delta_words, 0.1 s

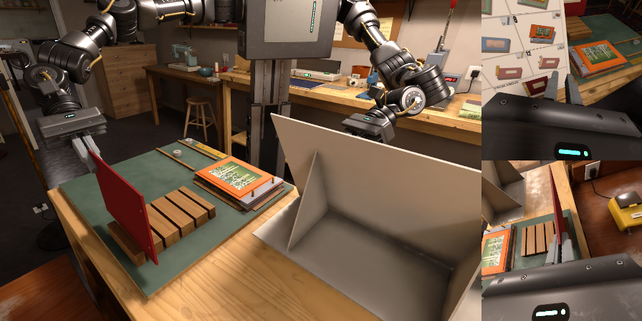R -281 249 434, 59 58 -56, -69 1 -72, 4. L 226 278 542, -80 48 -35, -32 15 94, 15. Base. Camera 413, 0 48 88, 100 0 0

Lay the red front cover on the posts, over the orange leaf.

R right 15 up 16 away 15 tipaway 5 tipright 5 close 4 L away 1 B500500500
